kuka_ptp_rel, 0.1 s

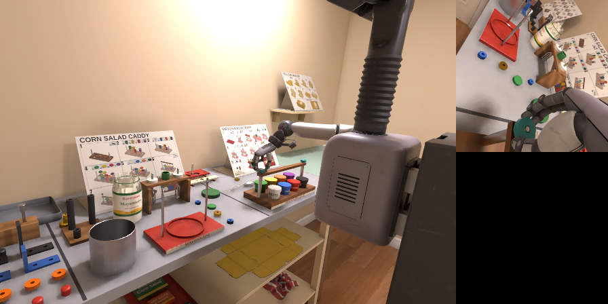R joints 95 72 84 93 -65 -60 -43, 509 -252 1003, 0 -2 -100, 54 84 -1, 22, tips 12 22 104, 20 56 105, 6 57 105, -8 34 49. Torso joints 807. Base. Camera -129 590 1317, 69 -69 -23, -69 -72 6

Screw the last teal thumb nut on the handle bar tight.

PTP_REL {A1 1.74, A2 0.73, A3 -1.73, A4 4.25, A5 -10.81, A6 0.13, A7 18.38}
GRIP(6.8)
